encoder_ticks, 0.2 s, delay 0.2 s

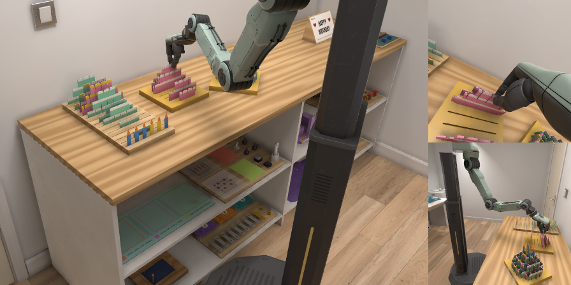R joints 46 28 78 11 -64 -12, 614 -461 138, 13 -2 -99, 82 -56 12, 0, tips 20 48 148, 23 64 150, 8 54 76, -14 52 67. Torso joints 737. Base. Camera -168 1098 914, 29 -78 -56, -93 -37 4
2567,2367,2937,2177,1325,1917,0,20,48,148,23,64,150,8,54,76,-14,52,67,737,0,0,2048

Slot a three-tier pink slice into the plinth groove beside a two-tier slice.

2570,2368,2928,2183,1331,1914,0,19,48,148,23,64,150,8,54,77,-14,52,67,737,0,0,2048
